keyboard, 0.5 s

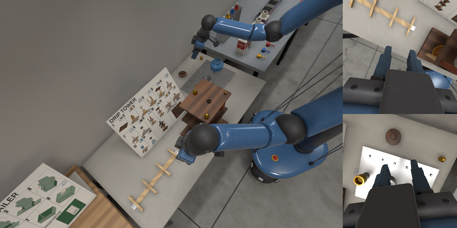R 40 815 881, -33 94 7, 21 0 98, 41. L -42 664 215, -31 94 14, 40 0 92, 33. Base. Camera 988, -11 86 49, 99 12 0

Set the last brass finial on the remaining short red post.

R> d34 f67 w92 i1 e8 j3
